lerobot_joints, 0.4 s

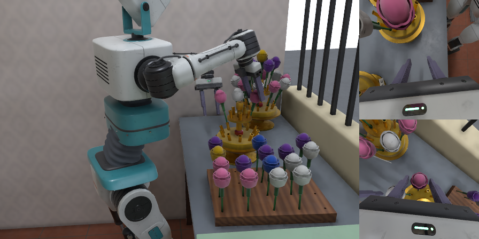R joints 104 1 -107 65 -90 74 -120, 606 12 247, 34 -4 -94, 6 -100 6, 70. L joints 67 47 -72 88 97 -81 -69, 479 179 142, -11 -40 -91, -96 27 -1, 54. Torso joints 376. Base. Camera -320 -1118 704, 41 84 -36, 89 -45 -3
{"right_j1.pos": 103.7, "right_j2.pos": 1.0, "right_j3.pos": -106.8, "right_j4.pos": 64.7, "right_j5.pos": -89.6, "right_j6.pos": 73.9, "right_j7.pos": -119.8, "right_grip.pos": 54, "left_j1.pos": 67.1, "left_j2.pos": 47.1, "left_j3.pos": -71.5, "left_j4.pos": 88.2, "left_j5.pos": 97.3, "left_j6.pos": -81.1, "left_j7.pos": -68.8, "left_grip.pos": 42, "t1.pos": 375.5, "forward.pos": 0.0, "left.pos": 0.0, "turn_left.pos": 0.0}

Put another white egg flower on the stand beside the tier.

{"right_j1.pos": 107.6, "right_j2.pos": -2.3, "right_j3.pos": -104.1, "right_j4.pos": 55.9, "right_j5.pos": -86.3, "right_j6.pos": 80.3, "right_j7.pos": -122.1, "right_grip.pos": 54, "left_j1.pos": 67.1, "left_j2.pos": 47.0, "left_j3.pos": -71.5, "left_j4.pos": 88.3, "left_j5.pos": 97.3, "left_j6.pos": -81.1, "left_j7.pos": -68.7, "left_grip.pos": 42, "t1.pos": 375.6, "forward.pos": -0.2, "left.pos": 0.0, "turn_left.pos": 0.0}
